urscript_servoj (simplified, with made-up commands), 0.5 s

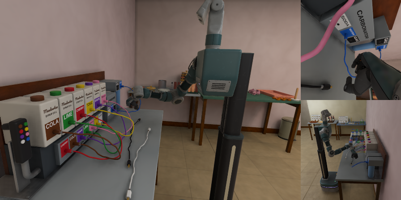R joints 25 34 -34 102 -12 -104 42, 523 -318 920, -19 -51 -84, 86 -49 11, 17, tips 17 25 106, 17 69 107, 6 44 74, -10 40 66, -21 39 59. Torso joints 781. Base. Camera 266 897 1290, 10 -97 -23, -99 -11 3
servoj([0.4315, 0.5963, -0.5909, 1.7784, -0.2133, -1.8095, 0.7382])
rq_move(211)
set_thumb([0.017, 0.025, 0.106])
set_index([0.017, 0.069, 0.107])
set_middle([0.006, 0.044, 0.074])
set_ring([-0.010, 0.040, 0.066])
set_little([-0.021, 0.039, 0.059])
set_torso([0.781])
set_base([0.000, 0.000, 0.0000])

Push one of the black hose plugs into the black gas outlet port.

servoj([0.3449, 0.6508, -0.7159, 1.8482, -0.2620, -1.8108, 0.6308])
set_index([0.017, 0.069, 0.108])
set_base([0.000, 0.000, 0.0001])
